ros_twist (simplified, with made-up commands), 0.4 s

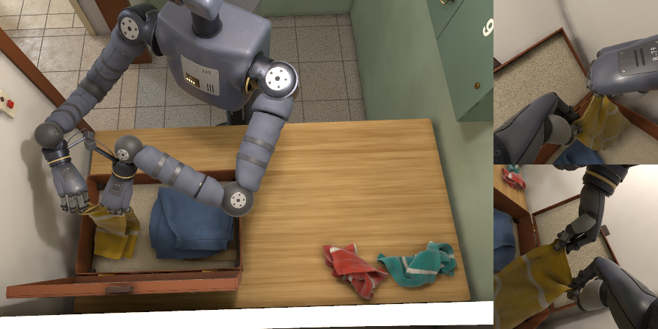R 594 -151 317, 53 16 -83, 27 90 34, 0, tips 17 39 124, 21 54 126, 5 54 127, -12 47 122, -28 49 109. L 541 -70 315, 10 -18 -98, -98 -17 -7, 0, tips 15 -42 124, 22 -56 127, 3 -49 126, -12 -47 121, -28 -49 109. Base. Camera 607 429 1402, -30 -18 -94, -47 88 -2

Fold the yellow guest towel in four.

right_twist: {linear: {x: -0.057, y: -0.033, z: -0.041}, angular: {x: -0.03, y: 0.06, z: 0.00}}
right_gripper: {position: 0.000}
right_thumb: {thumb_x: 0.000, thumb_y: 0.000, thumb_z: 0.000}
right_index: {index_x: 0.000, index_y: 0.000, index_z: 0.000}
right_middle: {middle_x: 0.000, middle_y: 0.000, middle_z: 0.000}
right_ring: {ring_x: 0.000, ring_y: 0.000, ring_z: 0.000}
right_little: {little_x: 0.000, little_y: 0.000, little_z: 0.000}
left_twist: {linear: {x: -0.055, y: -0.030, z: -0.044}, angular: {x: 0.00, y: 0.00, z: 0.00}}
left_gripper: {position: 0.000}
left_thumb: {thumb_x: 0.000, thumb_y: 0.000, thumb_z: 0.000}
left_index: {index_x: 0.000, index_y: 0.000, index_z: 0.000}
left_middle: {middle_x: 0.000, middle_y: 0.000, middle_z: 0.000}
left_ring: {ring_x: 0.000, ring_y: 0.000, ring_z: 0.000}
left_little: {little_x: 0.000, little_y: 0.000, little_z: 0.000}
cmd_vel: {linear: {x: 0.000, y: 0.000}, angular: {z: 0.000}}
